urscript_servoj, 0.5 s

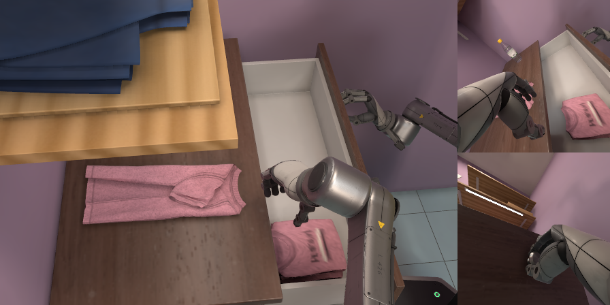R joints -19 -1 55 79 145 -78 -100, 322 -476 59, 98 18 -7, 13 -33 94, 15, tips 16 35 133, 24 68 134, 7 66 134, -11 66 132. L joints 65 49 -72 136 48 -63 42, 496 3 284, 6 2 -100, -47 88 -2, 64, tips 12 -11 134, 25 -91 135, 7 -91 135, -11 -91 132. Torso joints 810. Base. Camera 598 588 1150, 2 -63 -77, -100 -5 1
servoj([-0.3263, -0.0237, 0.9643, 1.3831, 2.5252, -1.3668, -1.7380]) # right
rq_move(217) # right
set_thumb([0.016, 0.035, 0.133]) # right
set_index([0.024, 0.068, 0.134]) # right
set_middle([0.007, 0.066, 0.134]) # right
set_ring([-0.011, 0.066, 0.132]) # right
servoj([1.1349, 0.8515, -1.2629, 2.3671, 0.8315, -1.0959, 0.7274]) # left
rq_move(99) # left
set_thumb([0.012, -0.011, 0.134]) # left
set_index([0.025, -0.091, 0.135]) # left
set_middle([0.007, -0.091, 0.135]) # left
set_ring([-0.011, -0.091, 0.132]) # left
set_torso([0.810])
set_base([0.000, 0.000, 0.0000])

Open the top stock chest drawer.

servoj([-0.3438, -0.0203, 0.9789, 1.3797, 2.5393, -1.3904, -1.7278]) # right
rq_move(254) # right
set_thumb([0.019, 0.065, 0.121]) # right
set_index([0.022, 0.053, 0.128]) # right
set_middle([0.006, 0.061, 0.132]) # right
servoj([1.1345, 0.8512, -1.2632, 2.3682, 0.8300, -1.0968, 0.7284]) # left
set_index([0.025, -0.090, 0.135]) # left
set_base([0.000, 0.000, 0.0001])
